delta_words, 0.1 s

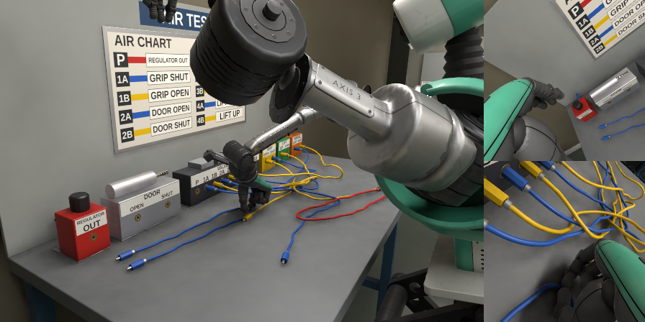R 21 409 938, -6 100 3, 52 1 85, 0, tips 18 38 106, 19 54 107, 7 44 63, -10 42 57, -22 41 52. L -87 -83 643, 0 100 0, 83 0 -56, 96, tips 15 12 123, 21 -106 124, 4 -106 125, -13 -107 122, -28 -104 102. Base. Camera 404, 0 27 96, 100 0 0

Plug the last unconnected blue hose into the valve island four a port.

R right 3 up 10 away 2 cw 1t501510495i502491495m500500500r500501499l500500500 L right 0 B500500500
